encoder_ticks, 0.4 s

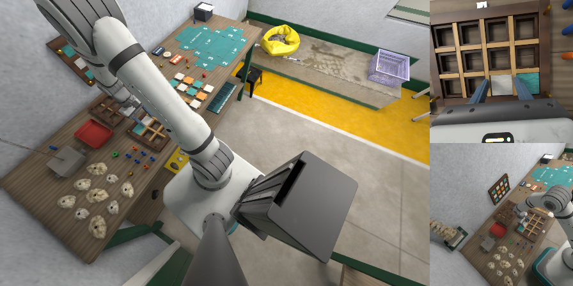R joints -3 34 111 -6 48 -3, 508 4 855, -22 -8 -97, -18 98 -4, 56. Torso joints 477. Base. Camera -38 104 1486, 26 -32 -91, -77 -63 0
2018,2440,3312,1985,2591,2012,56,477,0,0,2048

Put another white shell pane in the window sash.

2078,2407,3292,1990,2614,1951,56,477,0,0,2048
